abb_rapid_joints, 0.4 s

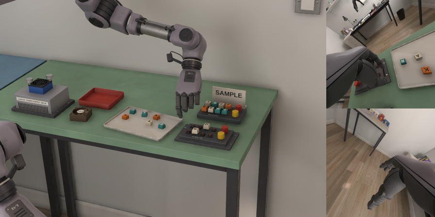R joints 21 22 82 23 -67 -3, 592 -425 190, 0 0 -100, 100 0 0, 96, tips 15 -12 123, 26 105 124, 5 106 125, -16 106 122, -40 102 103. L joints 0 38 81 75 -76 -84, 381 430 61, 0 0 -100, -32 95 0, 14, tips 15 -26 124, 22 -67 126, 5 -43 74, -11 -40 66, -27 -38 59. Torso joints 733. Base. Camera 1190 -923 860, -49 75 -45, 84 54 -3
T_ROB_R: MoveAbsJ [21.5,21.8,82.2,22.9,-67.3,-3.1], vmax, fine, tool0;
T_ROB_R: g_MoveTo 96.0;
T_ROB_R: Set_thumb [15.0,-12.0,123.1];
T_ROB_R: Set_index [25.9,105.4,124.4];
T_ROB_R: Set_middle [5.0,106.3,125.3];
T_ROB_R: Set_ring [-16.1,106.2,121.7];
T_ROB_R: Set_little [-39.7,102.0,103.2];
T_ROB_L: MoveAbsJ [-0.2,38.3,81.4,75.5,-76.3,-83.6], vmax, fine, tool0;
T_ROB_L: g_MoveTo 14.2;
T_ROB_L: Set_thumb [14.7,-25.8,124.1];
T_ROB_L: Set_index [22.2,-66.8,125.6];
T_ROB_L: Set_middle [5.0,-43.2,74.3];
T_ROB_L: Set_ring [-11.3,-39.7,66.0];
T_ROB_L: Set_little [-27.1,-37.8,59.4];
Set_torso [732.6];
Set_base [0.0,0.0,0.0];

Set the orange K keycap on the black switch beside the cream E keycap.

T_ROB_R: MoveAbsJ [21.5,21.8,82.2,22.8,-67.2,-3.1], vmax, fine, tool0;
T_ROB_L: MoveAbsJ [-15.2,46.2,91.3,84.1,-71.4,-89.0], vmax, fine, tool0;
T_ROB_L: Set_thumb [14.8,-25.7,124.1];
T_ROB_L: Set_index [22.1,-66.1,125.6];
T_ROB_L: Set_middle [5.0,-43.1,74.4];
T_ROB_L: Set_ring [-11.4,-39.7,66.1];
T_ROB_L: Set_little [-27.1,-38.0,59.4];
Set_base [-0.1,0.0,0.0];
